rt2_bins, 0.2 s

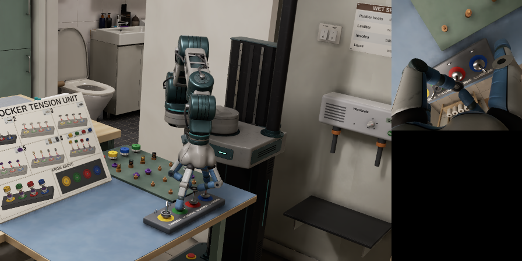R 538 233 57, 0 0 -100, -25 97 0, 17, tips 0 -17 127, 109 0 150, 0 18 128, -109 0 149. Base. Camera 1753 1059 722, -78 -54 -31, -59 80 9

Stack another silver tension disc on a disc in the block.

0 128 127 124 128 128 128 235 128 128 128 129 128 127 128 128 128 128 128 128 128 128 128
